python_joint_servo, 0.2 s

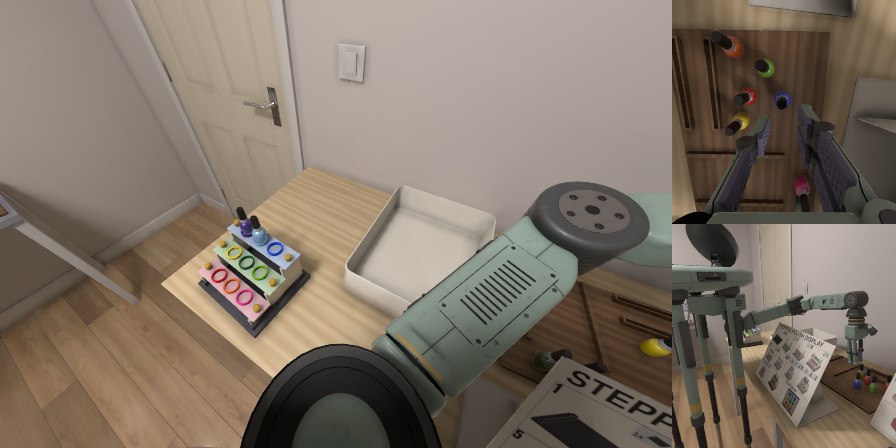R joints 47 106 89 66 76 91 -1, 311 -643 949, -5 -11 -99, -92 40 0, 31. Torso joints 618. Base. Camera 235 3 1348, 69 3 -73, 5 -100 0
arm.servo_j([0.821, 1.854, 1.553, 1.146, 1.318, 1.582, -0.010])
arm.gripper.move(0.031)
torso.move(0.618)
base.move(0.000, 0.000, 0.000)

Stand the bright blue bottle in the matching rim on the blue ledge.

arm.servo_j([0.854, 1.824, 1.578, 1.111, 1.347, 1.547, 0.001])
